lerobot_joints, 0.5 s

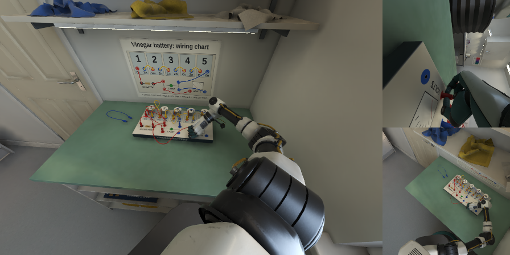R joints 7 59 79 116 -82 -146, 429 -425 894, 67 32 -67, -43 90 0, 2, tips 15 35 106, 18 58 109, 6 45 63, -10 43 56, -22 42 50. Torso joints 379. Base. Head -45 45. Camera 58 -63 1483, 49 -50 -72, -71 -71 1
{"j1.pos": 7.0, "j2.pos": 59.1, "j3.pos": 79.1, "j4.pos": 115.6, "j5.pos": -81.8, "j6.pos": -145.7, "grip.pos": 2, "thumb_x.pos": 15.2, "thumb_y.pos": 34.8, "thumb_z.pos": 105.8, "index_x.pos": 18.1, "index_y.pos": 58.0, "index_z.pos": 109.2, "middle_x.pos": 6.1, "middle_y.pos": 44.9, "middle_z.pos": 62.9, "ring_x.pos": -10.0, "ring_y.pos": 42.9, "ring_z.pos": 56.1, "little_x.pos": -21.8, "little_y.pos": 42.1, "little_z.pos": 50.5, "t1.pos": 379.5, "forward.pos": 0.0, "left.pos": 0.0, "turn_left.pos": 0.0, "pan.pos": -44.9, "tilt.pos": 45.0}

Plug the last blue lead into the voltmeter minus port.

{"j1.pos": 4.4, "j2.pos": 62.7, "j3.pos": 81.3, "j4.pos": 119.6, "j5.pos": -79.7, "j6.pos": -145.9, "grip.pos": 13, "thumb_x.pos": 17.0, "thumb_y.pos": 28.1, "thumb_z.pos": 106.1, "index_x.pos": 18.0, "index_y.pos": 66.1, "index_z.pos": 107.2, "middle_x.pos": 6.1, "middle_y.pos": 44.3, "middle_z.pos": 70.8, "ring_x.pos": -9.9, "ring_y.pos": 40.4, "ring_z.pos": 61.4, "little_x.pos": -21.3, "little_y.pos": 40.4, "little_z.pos": 55.1, "t1.pos": 379.8, "forward.pos": 0.0, "left.pos": 0.0, "turn_left.pos": 0.0, "pan.pos": -44.9, "tilt.pos": 45.0}
